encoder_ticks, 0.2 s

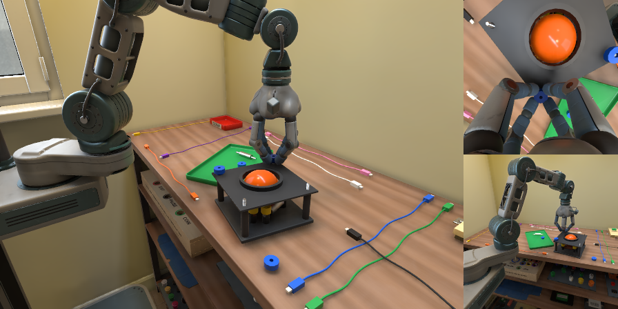R joints 42 -5 18 96 1 66 -128, 492 -348 98, -1 0 -100, -1 100 0, 18, tips 0 -18 157, 18 0 158, 0 19 157, -19 0 157. Torso joints 573. Base. Camera 95 -787 345, 50 78 -38, 83 -55 -3
2531,1987,2250,3145,2054,2802,590,18,0,-18,157,18,0,158,0,19,157,-19,0,157,573,0,0,2048

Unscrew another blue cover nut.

2574,1930,2252,3140,2044,2804,312,3,0,-7,152,0,0,148,0,1,148,-2,0,148,573,0,0,2048
